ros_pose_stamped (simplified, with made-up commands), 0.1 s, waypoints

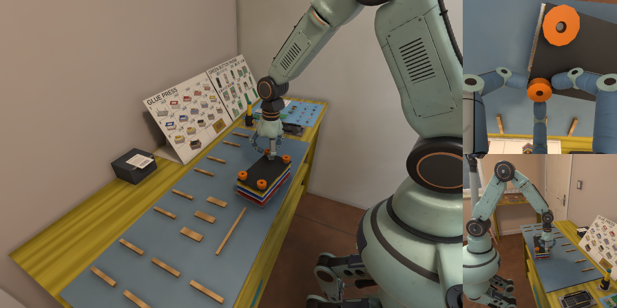R 395 -109 92, 1 0 -100, 42 91 1, 35, tips 0 -26 133, 22 12 132, -22 13 132. Base. Camera 160 536 575, 43 -70 -58, -87 -49 -5
pose: {position: {x: 0.3948, y: -0.1087, z: 0.0923}, orientation: {x: 0.216, y: 0.976, z: 0.003, w: 0.005}}
gripper: {position: 0.0345}
thumb: {thumb_x: 0.0000, thumb_y: -0.0256, thumb_z: 0.1327}
index: {index_x: 0.0216, index_y: 0.0122, index_z: 0.1325}
middle: {middle_x: -0.0219, middle_y: 0.0127, middle_z: 0.1323}
base: {forward: 0.0000, left: 0.0000, turn_left: 0.000}

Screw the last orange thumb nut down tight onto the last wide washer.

pose: {position: {x: 0.3944, y: -0.1094, z: 0.0919}, orientation: {x: -0.018, y: 1.000, z: 0.000, w: 0.002}}
gripper: {position: 0.0335}
thumb: {thumb_x: 0.0000, thumb_y: -0.0247, thumb_z: 0.1317}
index: {index_x: 0.0214, index_y: 0.0122, index_z: 0.1324}
middle: {middle_x: -0.0211, middle_y: 0.0126, middle_z: 0.1322}
base: {forward: 0.0000, left: 0.0003, turn_left: 0.000}
